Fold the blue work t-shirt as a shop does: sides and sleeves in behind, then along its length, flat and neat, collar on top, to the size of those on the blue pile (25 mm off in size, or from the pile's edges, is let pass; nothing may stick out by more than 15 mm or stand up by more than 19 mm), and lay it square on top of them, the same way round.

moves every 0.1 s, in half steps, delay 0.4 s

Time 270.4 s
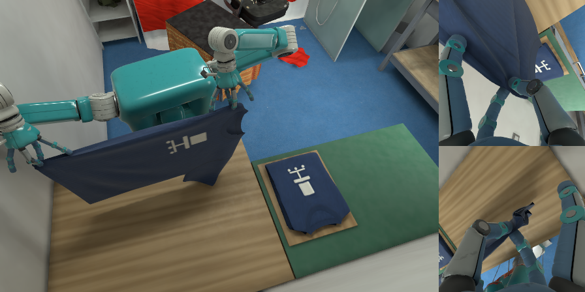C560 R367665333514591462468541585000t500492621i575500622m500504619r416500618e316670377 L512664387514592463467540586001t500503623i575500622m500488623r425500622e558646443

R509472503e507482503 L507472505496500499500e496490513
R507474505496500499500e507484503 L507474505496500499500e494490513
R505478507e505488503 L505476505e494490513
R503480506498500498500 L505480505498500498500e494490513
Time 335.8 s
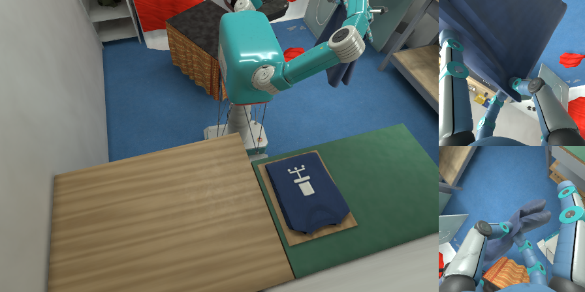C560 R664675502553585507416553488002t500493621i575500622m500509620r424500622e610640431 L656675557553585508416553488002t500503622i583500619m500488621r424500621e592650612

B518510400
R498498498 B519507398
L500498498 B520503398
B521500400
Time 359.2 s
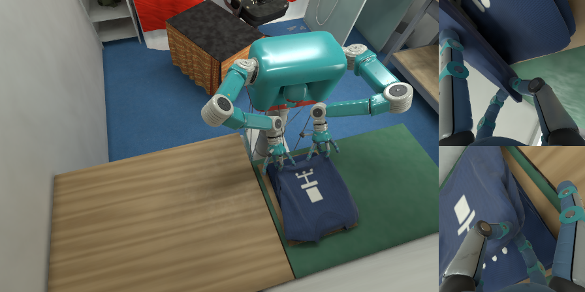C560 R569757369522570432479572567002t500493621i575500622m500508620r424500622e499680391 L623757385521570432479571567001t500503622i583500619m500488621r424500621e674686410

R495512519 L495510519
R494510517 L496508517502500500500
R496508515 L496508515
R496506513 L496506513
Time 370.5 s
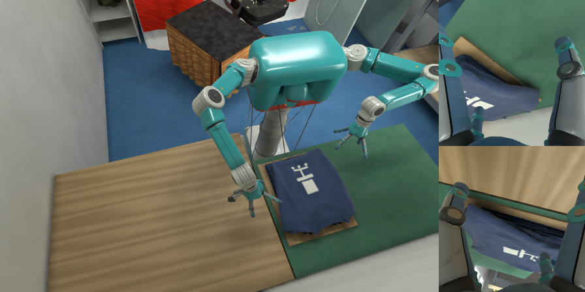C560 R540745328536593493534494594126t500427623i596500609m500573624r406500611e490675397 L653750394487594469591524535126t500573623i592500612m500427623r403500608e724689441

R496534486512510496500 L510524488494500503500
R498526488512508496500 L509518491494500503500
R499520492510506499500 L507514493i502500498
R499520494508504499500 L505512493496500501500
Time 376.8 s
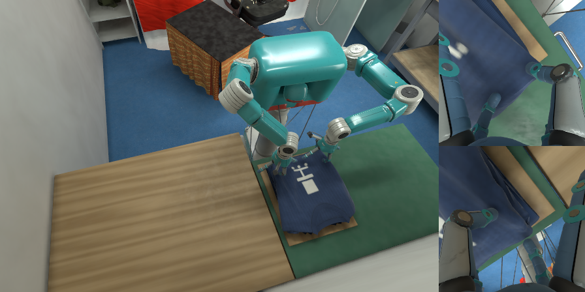C560 R569760372500600500471500596051t500468623i593500611m500533623r408500612e515663393 L622760387500600500471500596051t500532623i595500610m500468623r408500612e688691413

L500510502
hold
R500498502t500499501
hold
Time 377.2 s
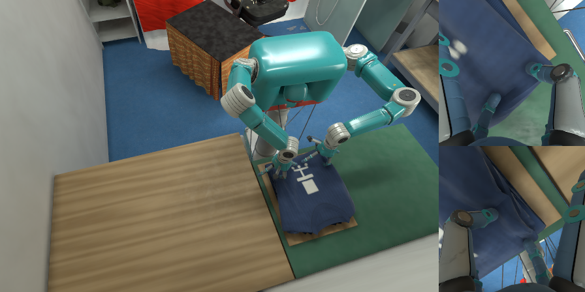C560 R570765370500600500471500596051t500468623i593500611m500532623r408500612e517666391 L622764385500600500471500596051t500532623i595500610m500468623r408500612e687694413

R500500502 L500500502m500499501
Rm500501501 Lm500498501
hold
hold
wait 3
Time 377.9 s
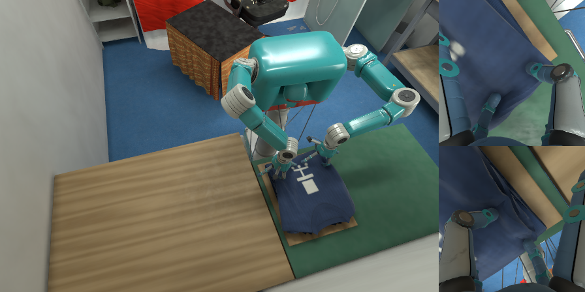C560 R570765370500600500471500596050t500468623i593500611m500532623r408500612e517667391 L622765385500600500471500596051t500533623i595500610m500468623r408500612e687695413

Rt500505500i503500497m500495500 Lt500495500i501500499m500504500
R500500500 Lm500505500
Rt500506500m500495500
Rt500506500m500495500 Lt500495500i502500498m500505500
Rt500506500m500495500 L500500502t500495500m500505500
Rt500506500m500494500 Lt500495500m500505500
Rt500507500m500494500 Lt500495500m500505500
Rt500507499m500494499 Lt500495500m500506500
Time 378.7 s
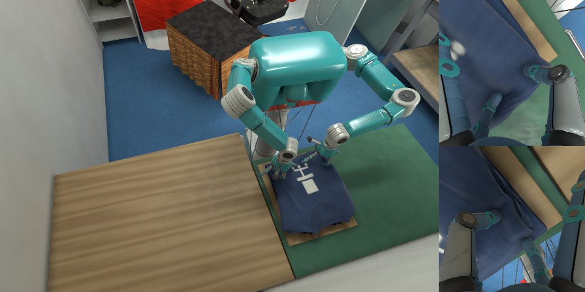C560 R570765369500600500471500596042t500472624i593500611m500528623r408500612e517667391 L622765385500600500471500596045t500529623i594500610m500471623r408500612e687695413

R498502502t500507499m500493499 Lt500495500m500506500
Rt500507499m500493499 Lt500494500m500506500
R499500504 Lt500494500m500506500
Rt500506500m500494500 Lt500494499m500507499
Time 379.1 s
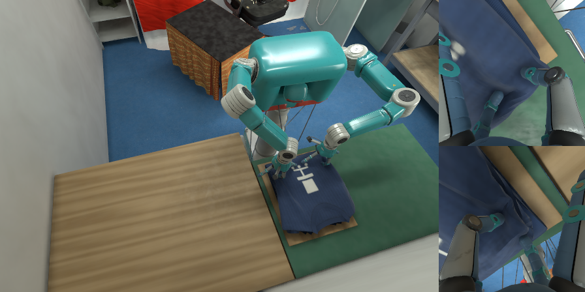C560 R570765369500600500471500596031t500478624i593500611m500523624r408500612e517667391 L622765385500600500471500596036t500524623i594500611m500474623r408500612e687695413

R500500502t500506500m500494500 Lt500494499m500507499
Rt500507499m500494499 Lt500494500m500507499
Rt500508499m500492499 Lm500506499
Rt500508499m500492499 L498502502t500495500m500506500
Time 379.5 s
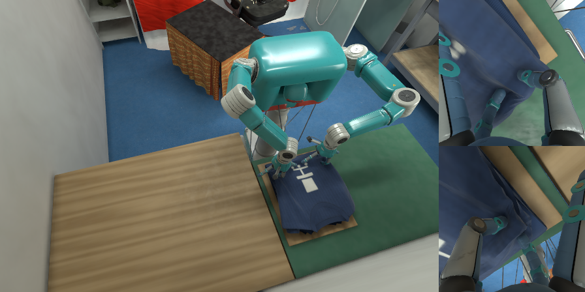C560 R570766370500600500471500596021t500484624i593500611m500519624r408500612e517667391 L622765385500600500471500596026t500518624i594500611m500479624r408500612e687695413

Rt500507499m500493499 Lt500494499m500506499
R498500502t500501499m500492499 Lt500494499m500507499
Rt500513493i503500498m500481490r497500497 L500500502t500494500m500502499
Rt500525482i501500500m500466474r499500499 Lt500495500m500501499
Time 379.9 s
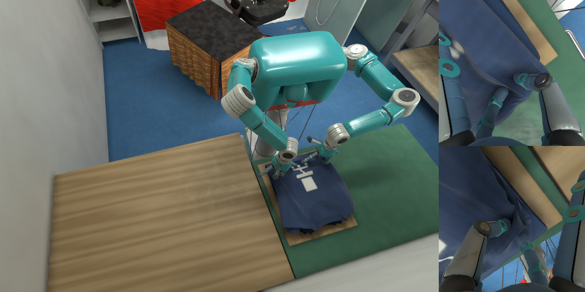C560 R570765369500600500471500596010t500490625i593500611m500514624r408500612e517667391 L622765385500600500471500596014t500512624i594500611m500484624r408500612e687695413

Rt500533471i497500502m500459456r502500502 Lt500494499
Ri494500505r504500503 Lt500493499
Ri494500505r504500503 Lt500493499
Rt500530473i496500503m500461458r504500503 Lt500489493i501500499m500516492r497500497
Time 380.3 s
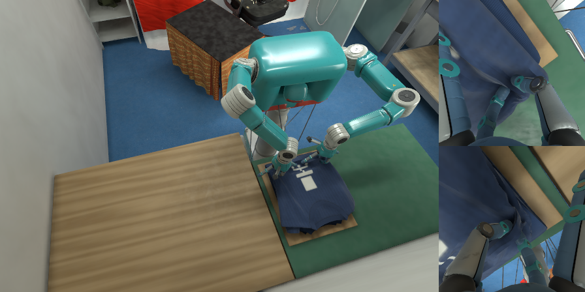C560 R570765369500600500471500596001t500494623i594500610m500509623r408500612e517667391 L622765385500600500471500596007t500507624i594500610m500486624r408500612e687695413

Rr504500503 Lt500478482i499500501m500533477r499500499
Rr503500502 Lt500471471i496500503m500542460r502500502
Li494500504m500541460r504500503
Ri499500501 L500502502i494500504r504500503
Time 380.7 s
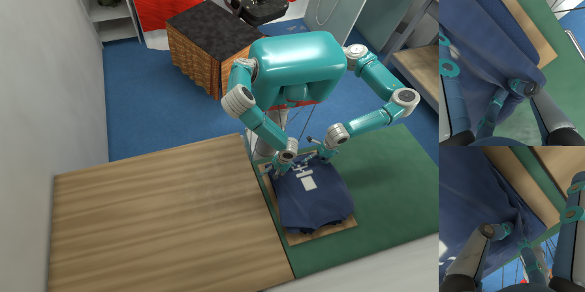C560 R570765369500600500471500596000t500495623i588500616m500508623r412500615e517667391 L622765385500600500471500596003t500502624i594500610m500485624r408500612e687695413

R498502502 Li494500504r504500503
L500500502i494500504r504500503
R498500502 Li494500503
Li494500503r502500501
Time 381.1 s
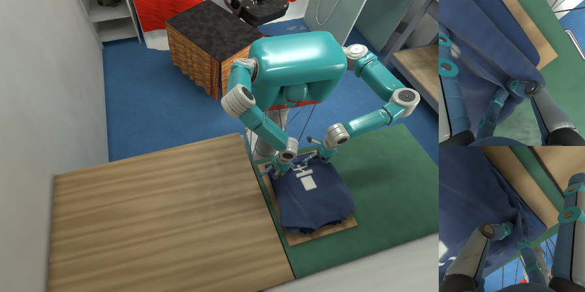C560 R570765369500600500471500596000t500495623i586500617m500508623r416500618e517667391 L622765385500600500471500596000t500501622i589500614m500488622r411500615e687695413

L500502502i494500503
Li495500503
L500500502i496500502
Li497500502
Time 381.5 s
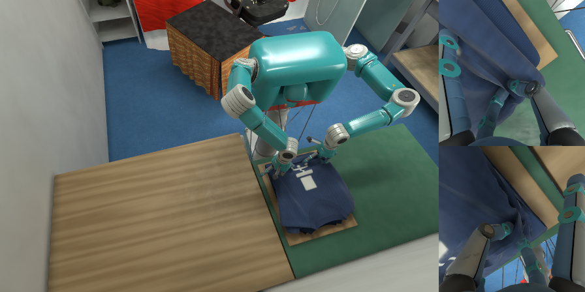C560 R570765369500600500471500596000t500495623i585500618m500508623r417500619e517667391 L622765385500600500471500596000t500501622i581500619m500488622r415500618e687695413

hold
L500502502
hold
hold
R500502502 L500500502
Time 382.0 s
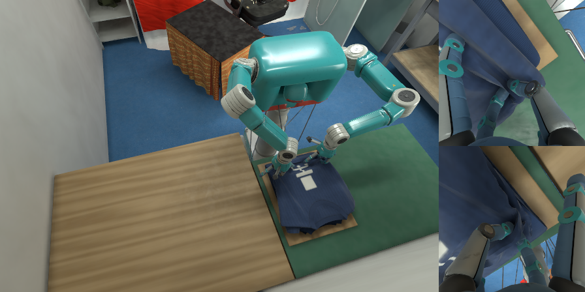C560 R570766369500600500471500596000t500495623i585500618m500508623r417500619e517667391 L622765385500600500471500596000t500501622i577500621m500488622r419500620e687695413

hold
R498500502
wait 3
R498498502 L500500502
R500496502 L500496502
R500492500 L500492500
R500486500 L500486500
R500478500 L500480500498500500500
R500474500498500500500 L502474500
